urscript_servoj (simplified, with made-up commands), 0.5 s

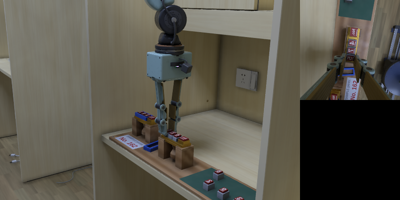R joints 26 48 102 0 30 -116, 737 -341 867, 0 0 -100, -100 -1 0, 25. Torso joints 159. Camera 81 -1208 1258, 54 80 -27, 83 -56 0
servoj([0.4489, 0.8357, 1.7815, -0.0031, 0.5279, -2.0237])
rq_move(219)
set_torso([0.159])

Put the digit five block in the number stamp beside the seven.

servoj([0.4488, 0.8385, 1.7817, -0.0035, 0.5242, -2.0232])
rq_move(197)
